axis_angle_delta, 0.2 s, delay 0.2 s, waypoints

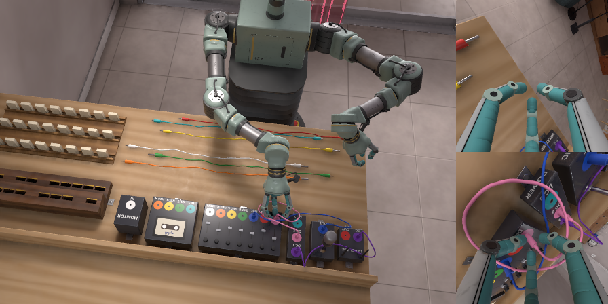R 729 81 74, 65 11 -76, 74 13 65, 27, tips 0 -19 147, 20 10 148, -20 10 148. L 482 385 114, 0 53 -85, 0 85 53, 21, tips 0 18 146, 17 -9 147, -16 -9 147. Base. Camera 1317 -35 1511, -49 -5 -87, -12 99 1

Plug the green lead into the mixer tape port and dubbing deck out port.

right position: -4.6 -3.6 4.0; rotation: -0.60 0.47 0.65 8.7; gripper: 2.4; thumb: 0.0 0.0 0.0; index: -0.2 0.0 -0.1; middle: 0.3 0.0 -0.1
left position: 0.6 -5.0 -1.0; rotation: -0.41 -0.58 0.70 0.5; gripper: 2.1; index: 0.1 0.0 0.0; middle: -0.1 0.0 0.0
base: 0.0 0.1 0.0
